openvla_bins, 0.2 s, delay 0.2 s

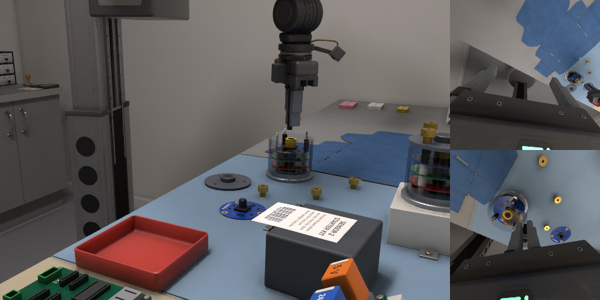R 139 -63 907, -1 96 26, 28 25 -93, 10. L 356 -457 1254, -1 97 26, -18 25 -95, 110. Base. Camera 1130, 1 -97 -26

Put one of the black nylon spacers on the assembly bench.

148 140 101 127 165 138 18 128 128 128 128 128 128 255 128 128 128
